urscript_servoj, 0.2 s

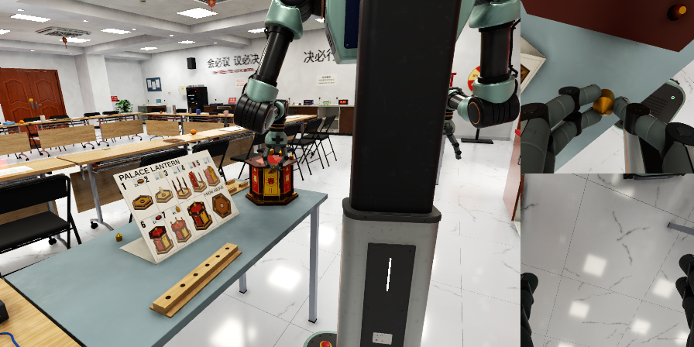R joints 7 14 94 15 -100 -89, 453 -320 969, 0 0 -100, 0 100 0, 126, tips 0 -75 146, 12 74 147, -12 74 147. L joints -17 21 112 16 -97 115, 322 335 946, -4 7 -100, 30 -95 -8, 8, tips 0 13 144, 12 -14 146, -12 -12 146. Torso joints 932. Base. Camera -810 184 1249, 94 18 -28, 17 -98 -3
servoj([0.1179, 0.2514, 1.6328, 0.2538, -1.7493, -1.5552]) # right
rq_move(0) # right
set_thumb([0.000, -0.075, 0.146]) # right
set_index([0.012, 0.074, 0.147]) # right
set_middle([-0.012, 0.074, 0.147]) # right
servoj([-0.2888, 0.3589, 1.9565, 0.2767, -1.6883, 2.0017]) # left
rq_move(238) # left
set_thumb([0.000, 0.013, 0.144]) # left
set_index([0.012, -0.014, 0.146]) # left
set_middle([-0.012, -0.012, 0.146]) # left
set_torso([0.932])
set_base([0.000, 0.000, 0.0000])

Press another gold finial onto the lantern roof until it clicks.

servoj([0.1173, 0.2518, 1.6337, 0.2546, -1.7496, -1.5549]) # right
servoj([-0.1301, 0.2815, 1.9239, 0.2150, -1.8232, 2.0799]) # left
rq_move(255) # left
set_thumb([0.000, -0.008, 0.133]) # left
set_index([0.012, 0.004, 0.138]) # left
set_middle([-0.012, 0.004, 0.139]) # left
set_base([0.000, 0.000, -0.0001])
